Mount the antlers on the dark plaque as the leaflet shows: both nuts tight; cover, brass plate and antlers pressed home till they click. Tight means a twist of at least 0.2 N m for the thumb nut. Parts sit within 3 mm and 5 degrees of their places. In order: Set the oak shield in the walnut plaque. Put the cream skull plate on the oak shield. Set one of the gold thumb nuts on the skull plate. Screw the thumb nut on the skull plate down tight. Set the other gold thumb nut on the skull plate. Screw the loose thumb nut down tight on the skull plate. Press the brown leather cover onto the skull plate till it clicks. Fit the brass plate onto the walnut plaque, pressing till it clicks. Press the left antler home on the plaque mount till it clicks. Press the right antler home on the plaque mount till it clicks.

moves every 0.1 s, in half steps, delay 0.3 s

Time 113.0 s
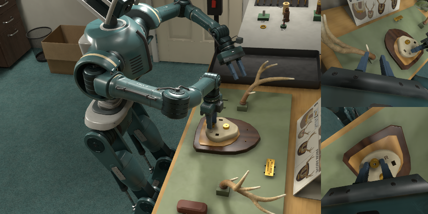C537 R527762562499600500553501585033e494684500 L565738612532571438411500454033e508691710

R500500500502378501500
R500500500501386498500
R500500500501428498500
R498500499500472500500
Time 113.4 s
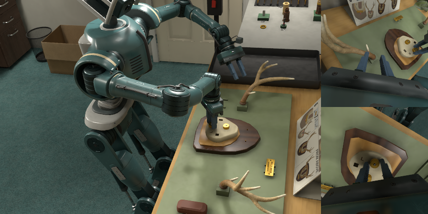C537 R527762562498600500466499594033e494682501 L565738612532571438411500454033e508691710

hold
R500500500
R500500500500508500467
R500500500500546500500
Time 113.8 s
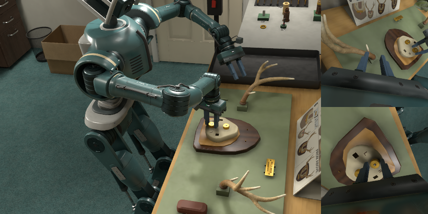C537 R527762562499600500422499563033e494682500 L565738612532571438411500454033e508691710

R500500500500586500500
R503500500498606499500
R503500500498610499500e500500500
R503500500498612499500
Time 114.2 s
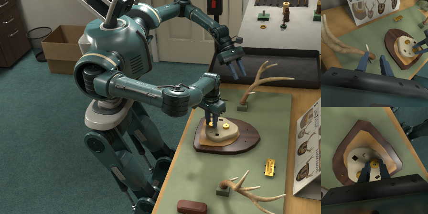C537 R527762562498600500438499578024e494682500 L565738612532571438411500454033e508691710

R501500498498612499500
R501500498497610500500
R501500498497610500500
R501500498497612500500e500500500
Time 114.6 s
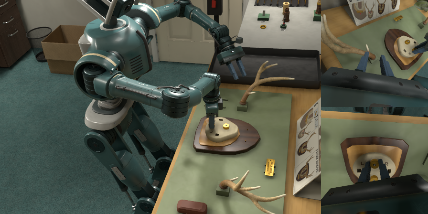C537 R527762562498600500503500600024e494683500 L565738612532571438411500454033e508691710

R501500498497612500500
R501500498497610500500
R501500498497610500500
R501500498497610500500
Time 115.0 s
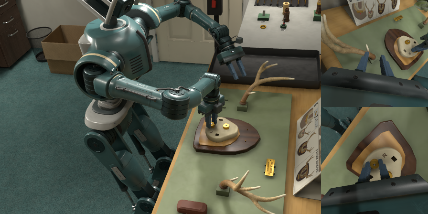C537 R527762562498600501581501559024e493684500 L565738612532571438411500454033e508691710

R501500498497612500500
R501500498497612500500e500500500
R501500498499610502500
R501500498499610502500
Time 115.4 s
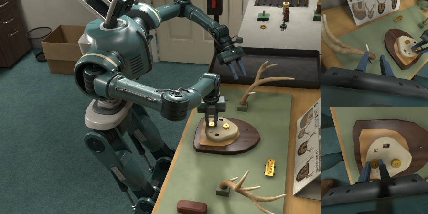C537 R527762562499600501598501482024e493685499 L565738612532571438411500454033e508691710

R501500498499612502500
R501500498497612500500
R501500498497610500500
R501500498498610499500
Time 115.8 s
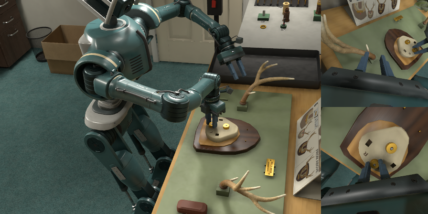C537 R527762562499600500555501417024e493686499 L565738612532571438411500454033e508691710

R501500498498606499500e500500500
R501500498498578499500
R500500500497546500500
R500500500497528500500
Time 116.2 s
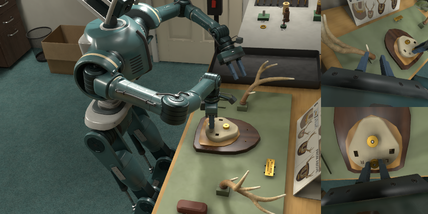C537 R527762562498600500487500401024e492689499 L565738612532571438411500454033e508691710

R500500500498526499500
R500500500500526500500
R500500500500526500500
R500500500500526500500
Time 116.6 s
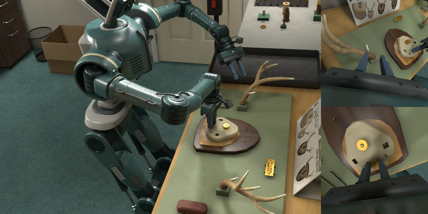C537 R527762562498600500446499416023e492688499 L565738612532571438411500454033e508691710

R499500502500526500500
R499500502500526500500
R499500502500526500500
R500500500500522500500
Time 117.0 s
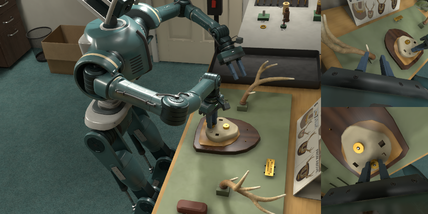C537 R527762562499600500431499428023e492689499 L565738612532571438411500454033e508691710

R500500500500498500500
hold
hold
hold
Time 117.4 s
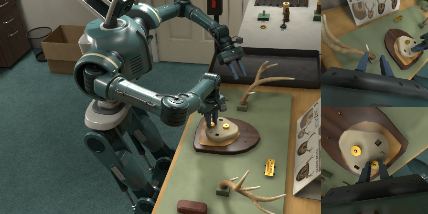C537 R527762562499600500421499439023e492690499 L565738612532571438411500454033e508691710

hold
R500500500500504500500
R500500500500512500500
R500500500500512500500
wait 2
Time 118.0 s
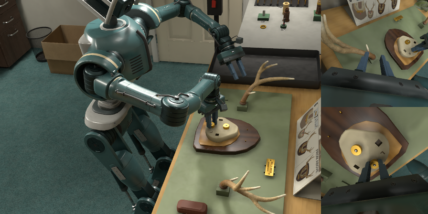C537 R527762562499600500422499437023e492690499 L565738612532571438411500454033e508691710

R500500500500502500510
R500496500500500500500
R500478497
R497460488498498499500
R487462453498492496500
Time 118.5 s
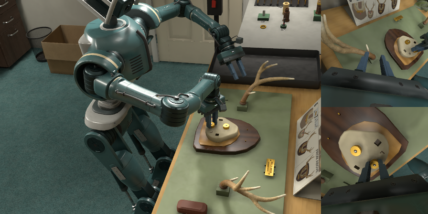C537 R527762562499600500420499439023e492690499 L565738612532571438411500454033e508691710

R477476416496484495500
R471492391495480494500
R468502385495478494500
R468506382496478492500
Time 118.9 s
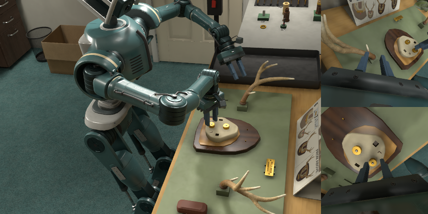C537 R526756558500600499422500437033e490686495 L565738612532571438411500454033e508691710

R466508381495478494500e405484427
R467508383495478494500e400484436
R467508383493478492500e394488444
R468510382493478492500
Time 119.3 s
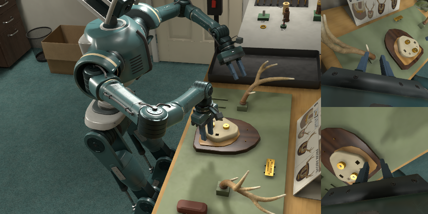C537 R519755534506600497433501426033e473683477 L565738612532571438411500454033e508691710

R468508382493476492500
R468508382496476492500
R467508383496478492500
R467508386493478492500
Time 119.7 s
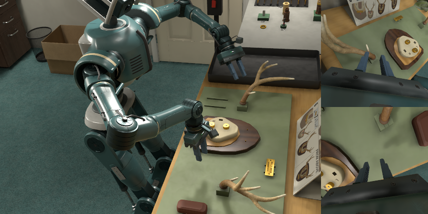C537 R512757509512599494446502416033e451681465 L565738612532571438411500454033e508691710

R471510391493478492500
R476512405495482494500
R480518423496486495500
R487526453498490496500
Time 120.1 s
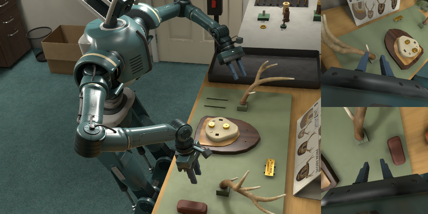C537 R505759487518598494459502409033e428681462 L565738612532571438411500454033e508691710

R494530481
R498520496
hold
hold
